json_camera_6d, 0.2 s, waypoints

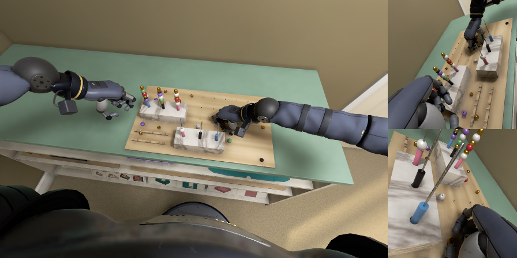R 115 -1 691, -5 54 84, -74 -59 34, 12, tips 18 28 106, 18 66 108, 6 43 74, -10 40 66, -21 40 59. L -227 -50 547, 4 55 83, -79 52 -31, 10, tips 18 -29 106, 18 -65 108, 7 -44 74, -10 -40 66, -21 -39 60. Base. Head 8 60. Camera 609, 0 -50 -86
{"right": {"position": [0.115, -0.001, 0.691], "rotation": [-0.676, 0.598, -0.430, -0.735, -0.588, 0.337], "gripper": 0.012, "thumb": [0.018, 0.028, 0.106], "index": [0.018, 0.066, 0.108], "middle": [0.006, 0.043, 0.074], "ring": [-0.010, 0.040, 0.066], "little": [-0.021, 0.040, 0.059]}, "left": {"position": [-0.227, -0.050, 0.547], "rotation": [0.606, 0.650, -0.458, -0.794, 0.524, -0.306], "gripper": 0.010, "thumb": [0.018, -0.029, 0.106], "index": [0.018, -0.065, 0.108], "middle": [0.007, -0.044, 0.074], "ring": [-0.010, -0.040, 0.066], "little": [-0.021, -0.039, 0.060]}, "base": [0.000, 0.000, 0.000], "head": [0.143, 1.044]}

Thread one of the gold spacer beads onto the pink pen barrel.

{"right": {"position": [0.115, 0.003, 0.697], "rotation": [-0.676, 0.598, -0.430, -0.735, -0.589, 0.336], "gripper": 0.006, "thumb": [0.018, 0.032, 0.106], "index": [0.019, 0.061, 0.108], "middle": [0.006, 0.043, 0.074], "ring": [-0.010, 0.041, 0.065], "little": [-0.021, 0.040, 0.059]}, "left": {"position": [-0.227, -0.050, 0.547], "rotation": [0.606, 0.650, -0.459, -0.794, 0.525, -0.306], "gripper": 0.010, "thumb": [0.017, -0.029, 0.106], "index": [0.017, -0.065, 0.108], "middle": [0.007, -0.044, 0.074], "ring": [-0.010, -0.040, 0.065], "little": [-0.021, -0.039, 0.060]}, "base": [0.000, 0.000, 0.000], "head": [0.143, 1.044]}
